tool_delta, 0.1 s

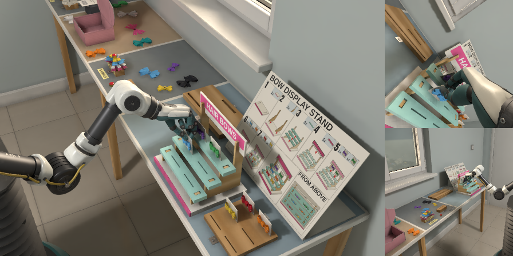R -14 833 955, 38 91 -18, 83 -25 50, 0, tips 14 41 124, 23 54 125, 6 53 126, -10 43 56, -22 41 51. Base. Camera 1735, 0 64 77, 100 0 0

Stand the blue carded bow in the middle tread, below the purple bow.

R500497504500503501501t500499500i500501500m500501500r500499500l500500500 B500500500
